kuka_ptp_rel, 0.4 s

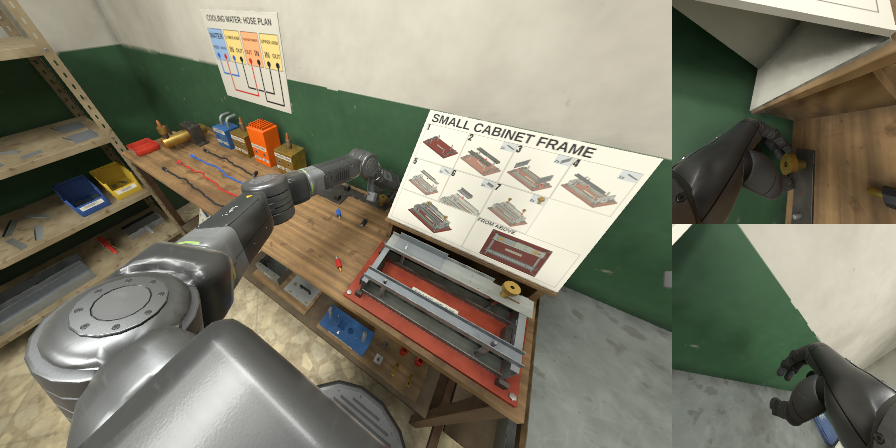R joints 80 69 -80 122 18 -92 78, 501 -410 237, 34 -42 -84, 75 -42 51, 33, tips 15 23 124, 24 70 125, 7 71 125, -10 40 66, -22 39 60. L joints 70 31 -70 49 79 -43 -46, 695 266 45, 29 24 -93, -63 78 0, 26, tips 15 -25 125, 24 -65 126, 6 -67 125, -10 -40 66, -21 -39 60. Torso joints 337. Base. Head 34 46. Camera 66 45 579, 57 39 -72, 56 -83 -1

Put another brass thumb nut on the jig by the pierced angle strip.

R: PTP_REL {A1 0.06, A2 0.04, A3 0.04, A4 0.06, A5 0.06, A6 -0.04, A7 -0.05}
R: GRIP(32.6)
L: PTP_REL {A1 1.17, A2 0.97, A3 -0.66, A4 1.82, A5 -0.13, A6 -0.97, A7 1.55}
L: GRIP(9.4)
L: SET_thumb({thumb_x 1.4, thumb_y -8.2, thumb_z -3.1})
L: SET_index({index_x -0.5, index_y 3.8, index_z -1.7})
L: SET_middle({middle_x 0.0, middle_y 5.3, middle_z -1.3})
L: SET_ring({ring_x 0.1, ring_y 0.0, ring_z -4.4})
L: SET_little({little_x 0.9, little_y -0.9, little_z -3.2})
